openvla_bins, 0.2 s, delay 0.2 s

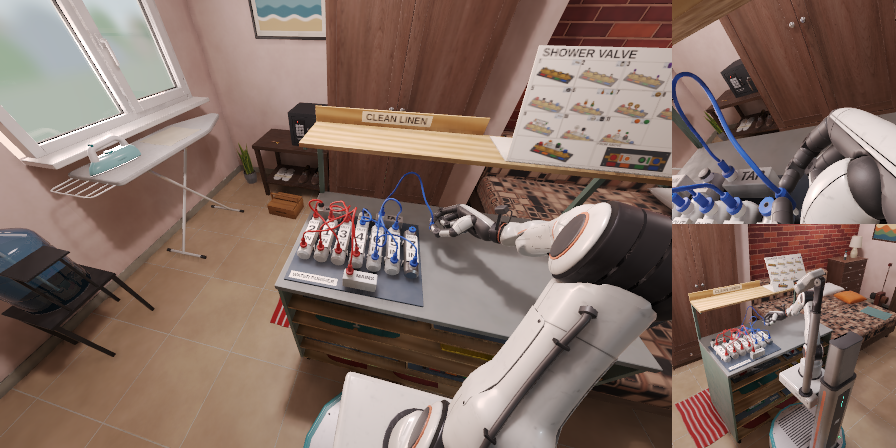R 338 7 809, -82 26 51, 25 -63 73, 0, tips 24 51 155, 26 80 157, 9 65 87, -14 62 77, -32 60 70. Base. Head 14 43. Camera 1541, 0 -73 -69

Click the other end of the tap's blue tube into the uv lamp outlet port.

116 124 132 134 124 132 1 128 129 127 128 127 127 128 128 128 128 128 129 128 127 129 128 128 128 128 128
